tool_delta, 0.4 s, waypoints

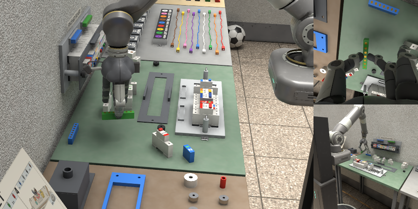R -94 726 1377, 1 100 -9, -18 9 98, 7, tips 0 -18 174, 30 102 174, 0 13 176, -30 94 176. Camera 837, 2 45 89, 100 -4 0

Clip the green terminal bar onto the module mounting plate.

R404603488500494444493t500527486i500506495m500460475r500500500
